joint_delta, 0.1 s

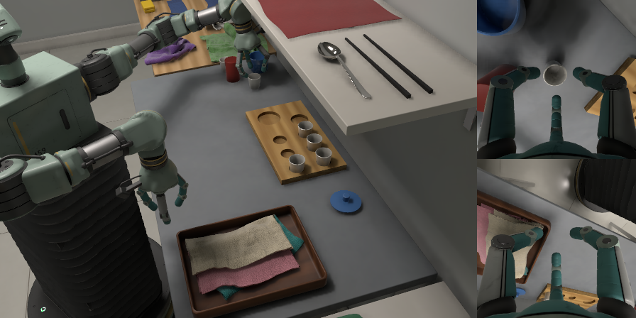R joints 105 5 -94 88 -109 105 90, 461 60 114, 0 0 -100, -76 65 0, 50, tips 0 -33 147, 29 16 146, -29 17 146. L joints 108 114 -87 83 -140 121 -49, 172 751 76, 16 6 -99, 89 42 17, 60, tips 0 38 146, 33 -19 146, -33 -19 147. Torso joints 242. Base. Camera 1114 -369 899, -52 55 -65, 76 64 -6

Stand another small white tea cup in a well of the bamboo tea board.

R500500500500500500500501t500500500i500500500m500500500 L499502500500500499500499t500500500i500501500m500500500 B500500500
